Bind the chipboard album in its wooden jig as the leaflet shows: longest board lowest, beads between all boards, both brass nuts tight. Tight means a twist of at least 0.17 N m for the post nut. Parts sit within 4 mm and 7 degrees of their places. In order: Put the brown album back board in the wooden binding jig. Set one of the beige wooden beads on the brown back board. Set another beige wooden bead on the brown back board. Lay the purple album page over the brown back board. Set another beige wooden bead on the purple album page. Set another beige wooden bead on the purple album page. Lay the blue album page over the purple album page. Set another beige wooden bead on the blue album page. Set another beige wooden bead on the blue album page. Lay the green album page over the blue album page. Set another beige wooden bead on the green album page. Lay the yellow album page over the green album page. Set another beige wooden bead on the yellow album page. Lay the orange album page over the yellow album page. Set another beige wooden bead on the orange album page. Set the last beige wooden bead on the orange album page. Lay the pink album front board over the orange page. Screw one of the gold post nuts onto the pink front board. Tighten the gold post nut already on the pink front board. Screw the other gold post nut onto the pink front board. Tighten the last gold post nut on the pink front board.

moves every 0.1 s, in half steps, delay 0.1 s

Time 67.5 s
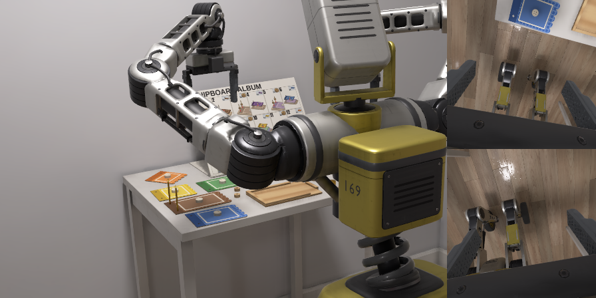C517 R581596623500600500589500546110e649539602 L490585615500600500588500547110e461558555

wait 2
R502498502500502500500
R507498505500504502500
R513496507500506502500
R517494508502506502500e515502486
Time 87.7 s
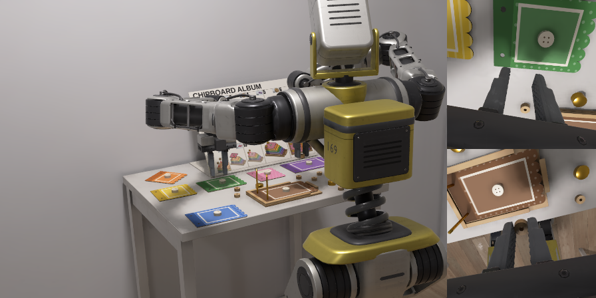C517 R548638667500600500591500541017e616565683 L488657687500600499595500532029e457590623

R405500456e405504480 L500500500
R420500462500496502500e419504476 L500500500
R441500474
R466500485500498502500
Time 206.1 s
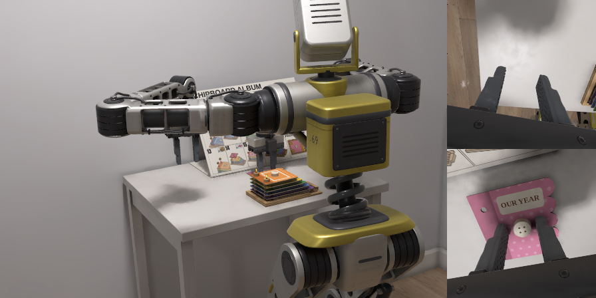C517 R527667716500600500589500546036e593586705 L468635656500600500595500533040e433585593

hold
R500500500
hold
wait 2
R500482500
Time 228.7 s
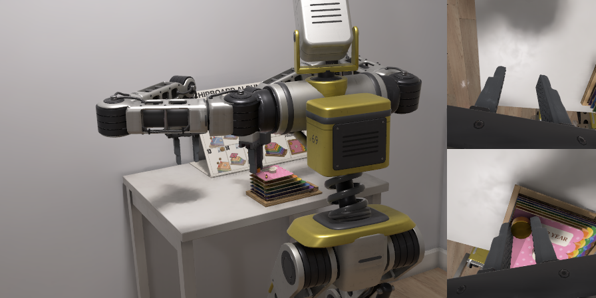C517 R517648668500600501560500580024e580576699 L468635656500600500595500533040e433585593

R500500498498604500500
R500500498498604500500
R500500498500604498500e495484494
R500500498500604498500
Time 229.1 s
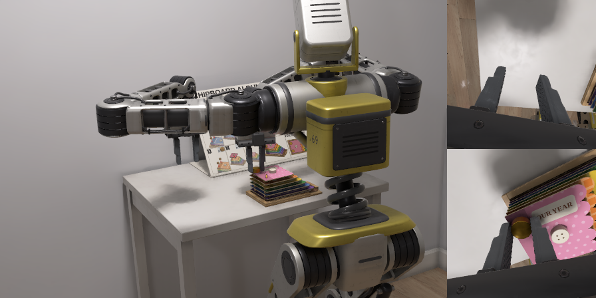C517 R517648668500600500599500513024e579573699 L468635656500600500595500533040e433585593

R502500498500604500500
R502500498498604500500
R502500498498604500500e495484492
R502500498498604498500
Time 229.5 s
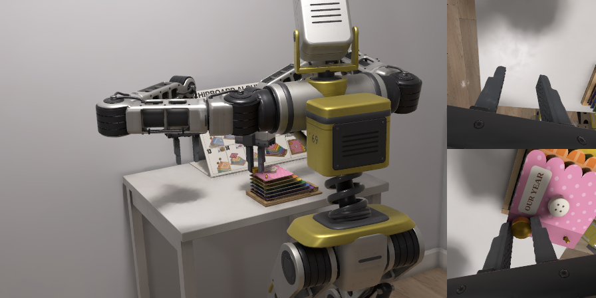C517 R517648668499600500579501439024e579570698 L468635656500600500595500533040e433585593

R502500498498604498500
R500500498500604500500
R502500496500604500500
R502500496498604500500e495476488
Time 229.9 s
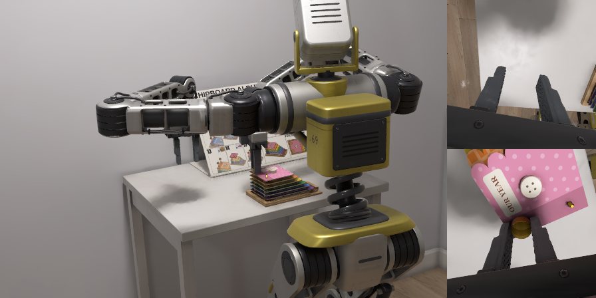C517 R517648668500600501511501401024e578566696 L468635656500600500595500533040e433585593

R500502498498604498500
R500502496498604498500
R502500496498602500500
R502500496500602500500
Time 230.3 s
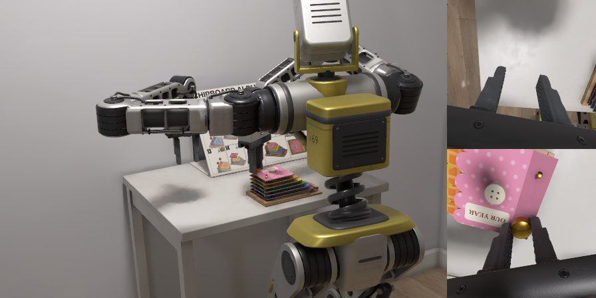C517 R517648669500600500437500422024e576561693 L468635656500600500595500533040e433585593

R500500496500604500500
R500502496498604500500
R500502496498604500500e488474477
R500500496498596500500
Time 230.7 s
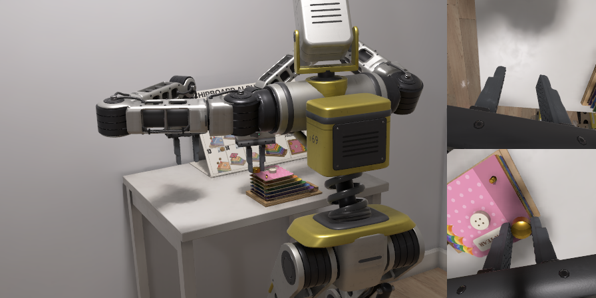C517 R517648669500600500400500490024e575556690 L468635656500600500595500533040e433585593

R500500496500560500500
hold
hold
R500502496498500500500
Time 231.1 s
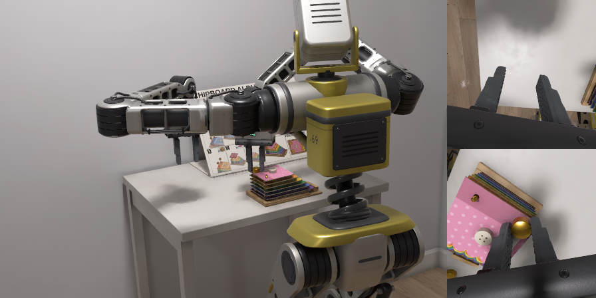C517 R517648668500600501404500527024e574552687 L468635656500600500595500533040e433585593

R500502496498492500515
R500502496498454498507
R500500496498416498500
R502500496498398500500
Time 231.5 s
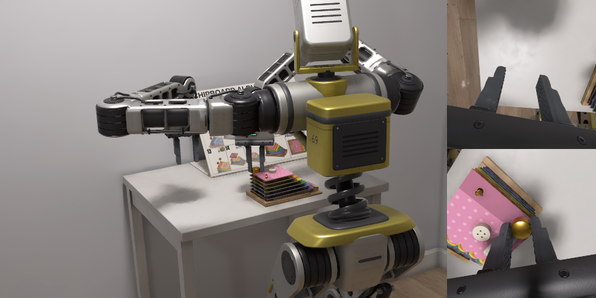C517 R517648668500600500400500505024e574554688 L468635656500600500595500533040e433585593

R502502496498394500500
R500500500500394500500
R498500502500394500500
R500500500500396500500
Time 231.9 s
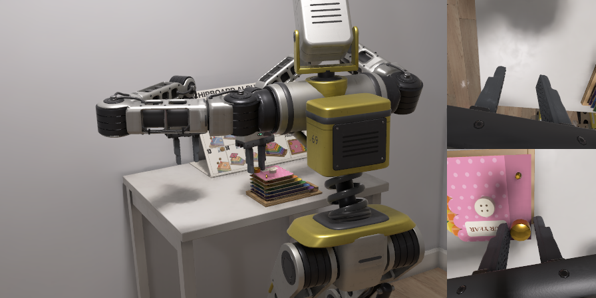C517 R517648668500600500427500432031e576560692 L468635656500600500595500533040e433585593

R500500500500396502500
R500500500500396500500
R500500500500396500500e503512506
R498500500500396500500
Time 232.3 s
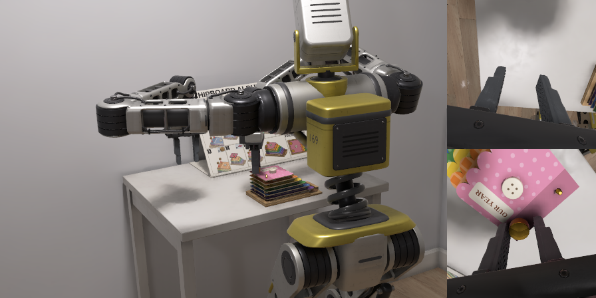C517 R517648668500600500498500400031e577565695 L468635656500600500595500533040e433585593

R500500500500396500500
R500500500500398500500
R500500500500398500500
R500500500500396500500
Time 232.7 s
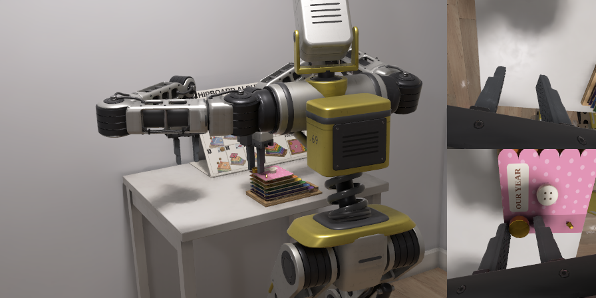C517 R517648668500600500570500428031e578568697 L468635656500600500595500533040e433585593

R500500500500396500500
R500500500500396500500
R500500500500396500500
R500500500500396500500
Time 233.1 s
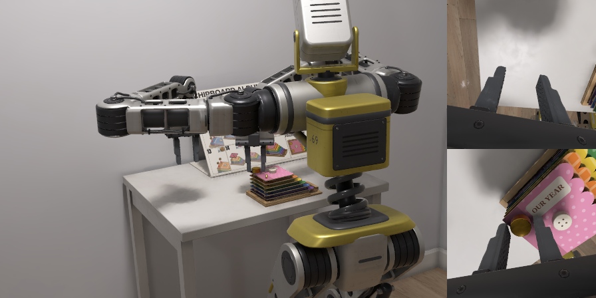C517 R517648668500600500600500500031e579572698 L468635656500600500595500533040e433585593

R500500500500396500500e498506500
R500500500500396500500
R500500500500396500500
R500500500500398500500
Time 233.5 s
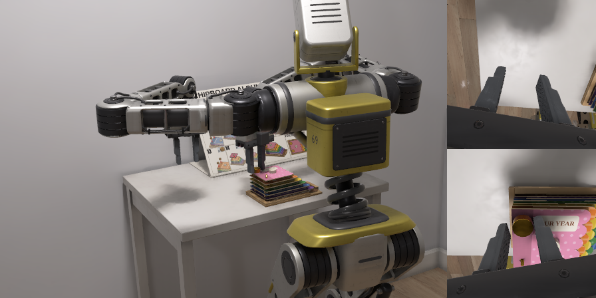C517 R517648668500600500570500571031e579574699 L468635656500600500595500533040e433585593

R500500500500398500500
R500500500500396500500
R500500498500410500469
R500500498502484500500
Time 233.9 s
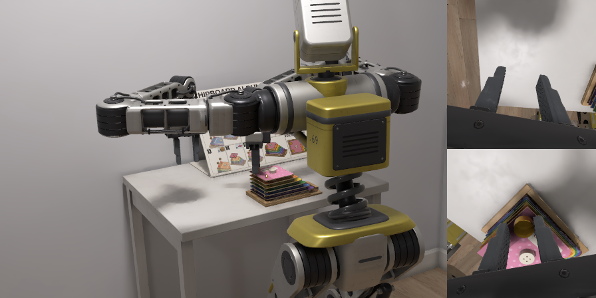C517 R517648668500600499500501600031e580577700 L468635656500600500595500533040e433585593

R500500498500564500500e493488495
R500502496500600500500
R500502496500606500500
R500502496498606500500
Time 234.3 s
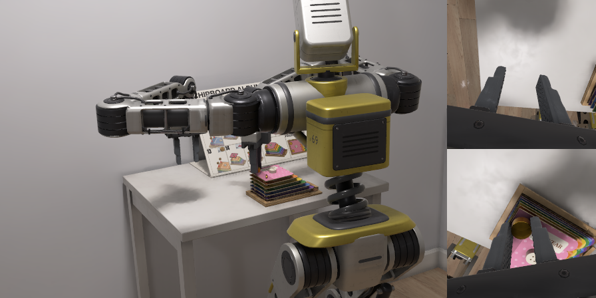C517 R517648668500600501543499590024e579576699 L468635656500600500595500533040e433585593

R500502496498606500500
R500500496498606500500
R500500496498606500500
R502500496498608500500e497480494
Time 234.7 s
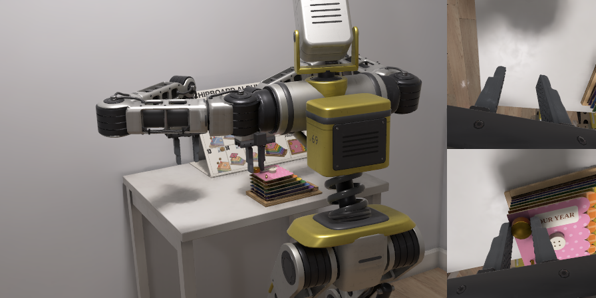C517 R517648668500600500595500532024e579574699 L468635656500600500595500533040e433585593

R502500496498608500500
R500502496500606498500
R500502496498606498500
R502500496498606500500
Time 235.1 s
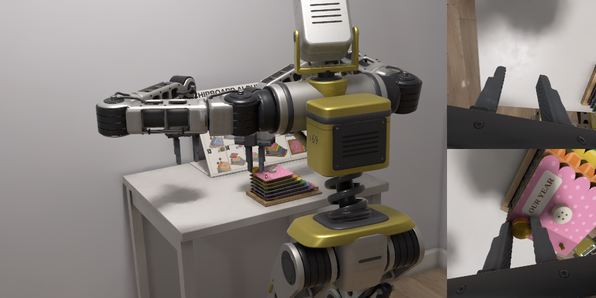C517 R517648668500600501589500454024e578571698 L468635656500600500595500533040e433585593

R502500496500606500500
R502500496498608498500
R502500496498608498500e495480490
R502500496498606500500
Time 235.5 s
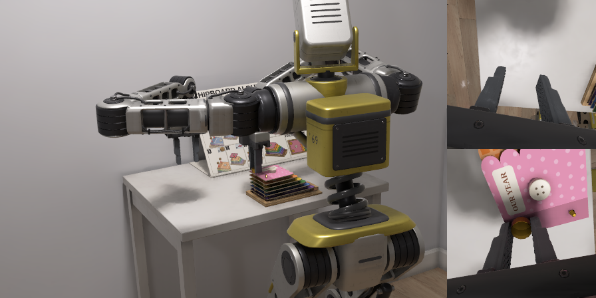C517 R517648668500600500528500404024e578568697 L468635656500600500595500533040e433585593

R502500496498606500500
R502500496498606500500
R500500496498606498500
R500500496498606498500e490474483
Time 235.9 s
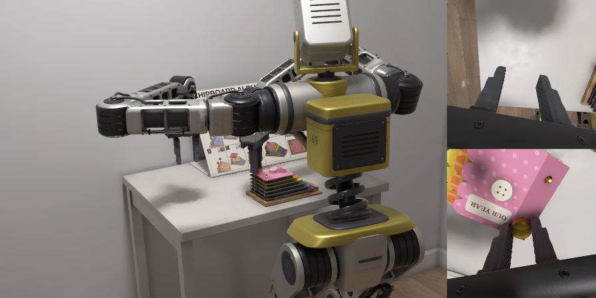C517 R517648668500600501451500413024e577563694 L468635656500600500595500533040e433585593

R500502496498608500500
R500500496500608500500
R500500496500604500500
R500500496500592500500
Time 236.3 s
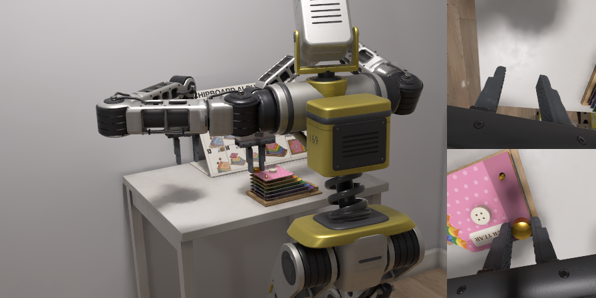C517 R517648668500600500403500474024e575558691 L468635656500600500595500533040e433585593

R500500498500576500500
R500500498500552500500
R500500500500532500500
R500500500498516500500
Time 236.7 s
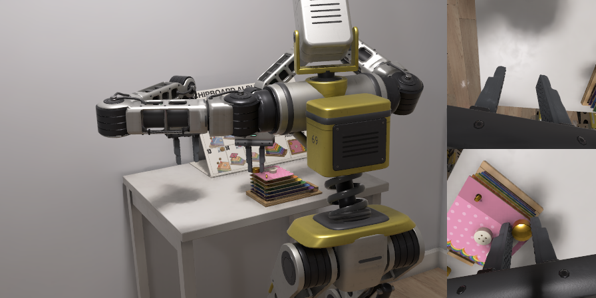C517 R517648668500600500402500522024e574554687 L468635656500600500595500533040e433585593

hold
R500500500500502500500
hold
R500500500500494500514
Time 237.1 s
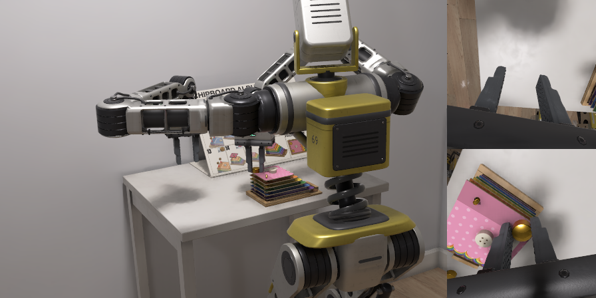C517 R517648668500600500404500526024e574554687 L468635656500600500595500533040e433585593

R502500500500454500507
R500498502500412500500
R500500500500394500500
R500500502500392500500
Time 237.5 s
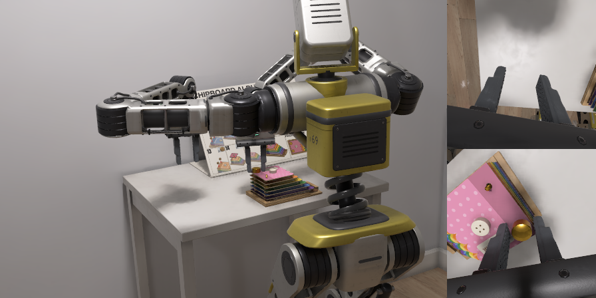C517 R517648668500600500402500482031e575556690 L468635656500600500595500533040e433585593

R500500502500392500500
R500500502500390502500
R500500500500390502500
R500500500500404500469
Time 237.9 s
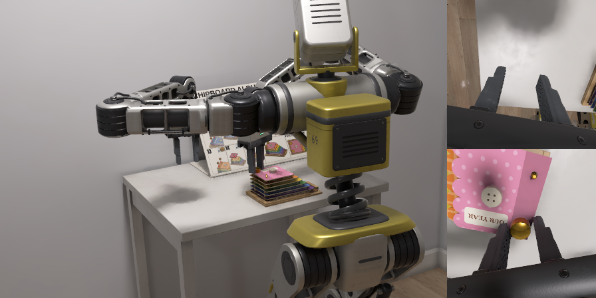C517 R517648668500600500448500415031e577562694 L468635656500600500595500533040e433585593

R500500500500474500500
R500500498500548500500e495484492
R500500498500582500500
R500500500500588500500
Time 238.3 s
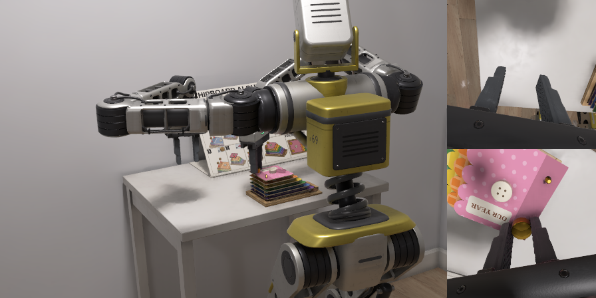C517 R517648668500600500451500413024e577563695 L468635656500600500595500533040e433585593

R500500500500588500500
R500500498500588500500
R500500500500588500500
R500500500498588500500
